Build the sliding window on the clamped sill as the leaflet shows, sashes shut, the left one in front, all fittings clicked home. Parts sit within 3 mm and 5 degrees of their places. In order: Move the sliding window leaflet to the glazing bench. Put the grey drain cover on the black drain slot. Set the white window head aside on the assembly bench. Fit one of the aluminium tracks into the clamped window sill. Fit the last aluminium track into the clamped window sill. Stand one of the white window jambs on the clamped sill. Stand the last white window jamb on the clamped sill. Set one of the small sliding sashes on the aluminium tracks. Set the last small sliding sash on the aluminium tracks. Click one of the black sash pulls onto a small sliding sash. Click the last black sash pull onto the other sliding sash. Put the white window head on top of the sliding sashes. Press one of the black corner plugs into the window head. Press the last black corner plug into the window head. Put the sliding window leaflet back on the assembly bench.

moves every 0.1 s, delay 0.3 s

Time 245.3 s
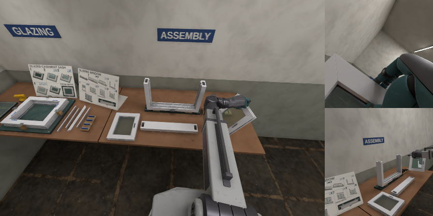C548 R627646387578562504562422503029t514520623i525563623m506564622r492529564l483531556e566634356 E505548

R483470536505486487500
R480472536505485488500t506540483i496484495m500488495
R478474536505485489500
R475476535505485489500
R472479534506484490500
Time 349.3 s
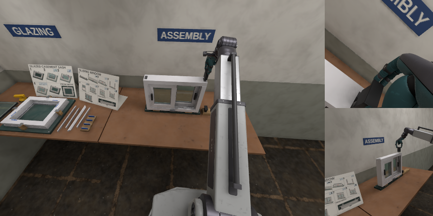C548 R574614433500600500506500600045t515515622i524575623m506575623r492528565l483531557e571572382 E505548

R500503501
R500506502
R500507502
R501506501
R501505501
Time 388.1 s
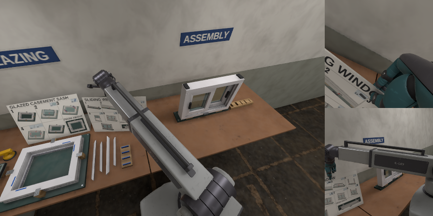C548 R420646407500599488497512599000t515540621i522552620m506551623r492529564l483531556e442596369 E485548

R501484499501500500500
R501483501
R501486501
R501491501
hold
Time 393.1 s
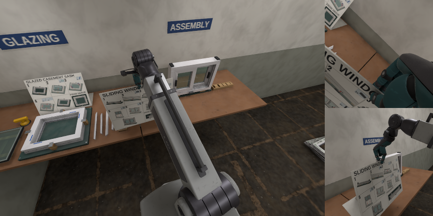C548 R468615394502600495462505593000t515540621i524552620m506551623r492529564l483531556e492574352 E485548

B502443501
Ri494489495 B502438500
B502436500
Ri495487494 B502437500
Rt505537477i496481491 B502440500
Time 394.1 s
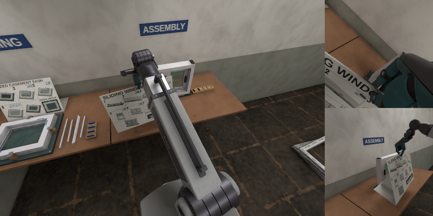C548 R470614395501600495462505592000t515540622i525551620m506551623r492529564l483531556e491573352 E485548

hold
hold
Ri496481491
hold
hold
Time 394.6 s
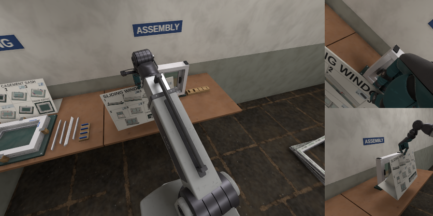C548 R468616392501600495460505592000t515540621i523553621m506551623r492529564l483531556e492575351 E485548

R506502505
R511505509500499500500
R517507513
R522509516500499500500
R526512516500498500500
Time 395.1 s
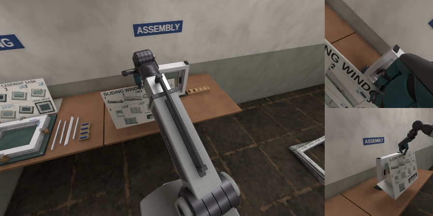C548 R470617394501600495460505592000t515540622i522553621m506550623r492529564l483531556e494575352 E485548

R528513516
R529513515
R529512514500499500500
R530512514
R530511515
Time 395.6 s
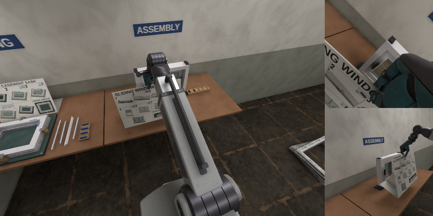C548 R483623402501600494458506591000t515540622i522553621m506550623r492529564l483531556e504580358 E485548

R529510516
R528509517
R528508519
R527507521
R524507521
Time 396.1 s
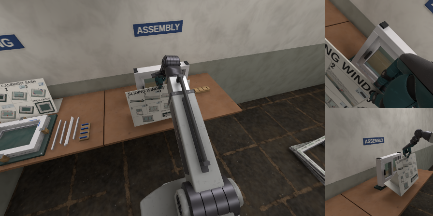C548 R499630410501600494457506590000t515540622i522553621m506550623r492529564l483531556e517586365 E485548

R519508519
R513509513t503536477i496480490m498478485
R507509507
R503505503
Ri496482491
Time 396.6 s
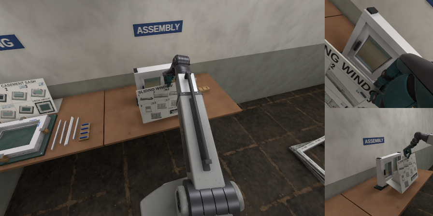C548 R512635420501600494457506590000t515540621i522553621m506550623r492529564l483531556e528589375 E485548

hold
hold
R500502500500503500500i496481491
R500504499500505500500
R500506499500505500500
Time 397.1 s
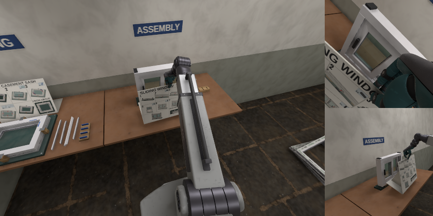C548 R513637421501600494457506590000t514540621i523553620m506551623r492529564l483531556e529592376 E485548

R501507500500505500500
R501510500
R501512500
R500512501
R500511502
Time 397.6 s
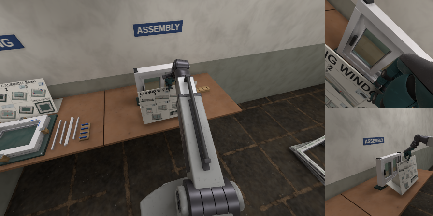C548 R513641420501600494465506593000t514540621i523552620m506551623r492529564l483531556e528594375 E485548

R499509505499500499500
R498506510497500499500
R496504515495500499500
R495504519493500498500
R494504521492500498500
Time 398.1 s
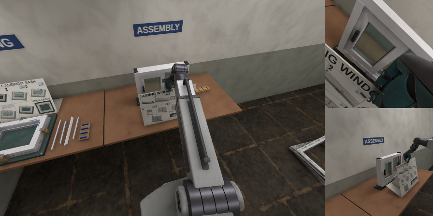C548 R512647422501600493465507593000t514540621i523552620m506551623r492529564l483531556e528599376 E485548

R494504521493500498500
R495505520493500498500
R495506519493500498500
R495506520493500498500
R495507520493500498500
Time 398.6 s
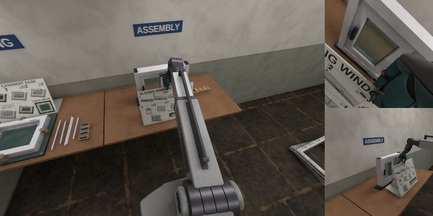C548 R509650431505598480465521591000t514540621i523552620m506551623r492529564l483531556e523599392 E485548

R495508519493500497500
R495508518493500497500
R496507515494500498500
R497506511496500499500
R499503506498500500500
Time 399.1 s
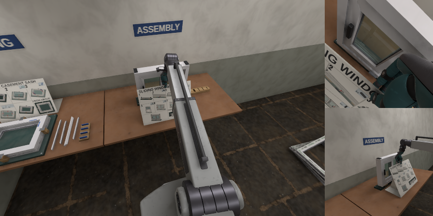C548 R507654441510594466466535587000t514540621i523552620m506551623r492529564l483531556e519600409 E485548

hold
hold
hold
hold
Rt501520491i498490496m499488494r500500499
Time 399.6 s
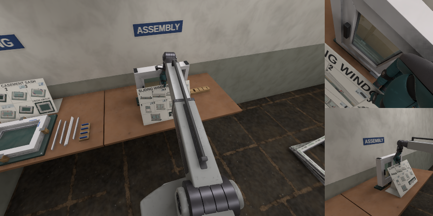C548 R505656445510591461467541585000t514540621i523552620m506551623r492529564l483531556e516601418 E485548

Rt500499500i500499500m500499500r500500499
Ri500501500m500501500r499500500
Rm498501499r499500500
Rt499500499i499501500r500500499
Rm499501499r500500501l500500501
Rt500496500i500504501m500505500l500500502
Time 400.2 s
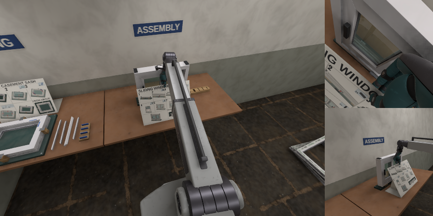C548 R505656445510591461467540585001t515537622i524554621m506553624r492529564l483531556e516601418 E485548

Rt500493500i500510502m500511500r500501507l500500507
Rt501491501i500515502m500513500l500500505
Rt501490500i500515500m500512500l500500506
Rt501490500i500511500m501510500r500501503
Rt500492500m501508500r500500505l500501508
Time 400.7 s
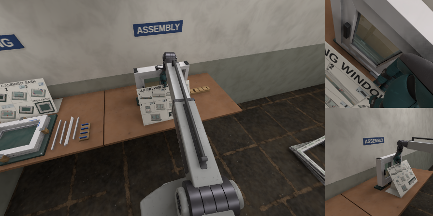C548 R505656445511591461467540585014t514533622i523562623m506561623r492529569l483531560e516601418 E485548

Rr499500504
Rt500497500r499501503
Rr500501502
Rr500501501l500501502
hold
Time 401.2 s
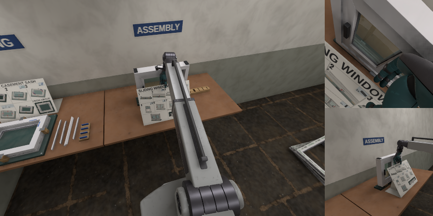C548 R505656445511591461467540585039t515521622i523575623m507575623r491530577l482532569e516601418 E485548

Rl500500501
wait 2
R500493503t500497500i501503500m500503500
R499486507t500493500i501507500m500507500
R498482509t500491500i500509500m500509500
R499480507t500493500i500507500
R502478496502501501500
R505477484505502502500t500498500
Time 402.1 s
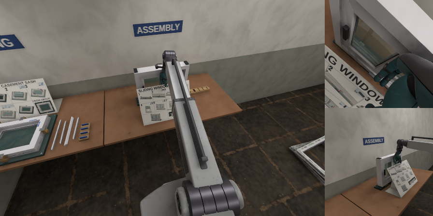C548 R505653447511591461467540585046t515517622i524578623m507578623r491532579l482532570e516599419 E485548

R508477472508503504500
R510479466510503505500
R509479468513503504500
R506480476515503504500
R502479493516501504500
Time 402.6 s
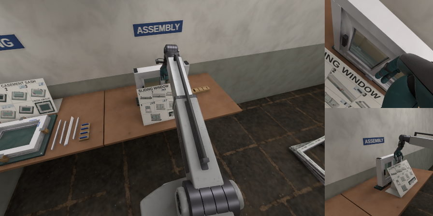C548 R507641441506594467468533589059t515510622i524585623m507585623r491532579l482532570e519589410 E485548

R498477509517500503500
R495475523518500501500
R493475532518499500500
R493475535517499499500
R496478532516500499500
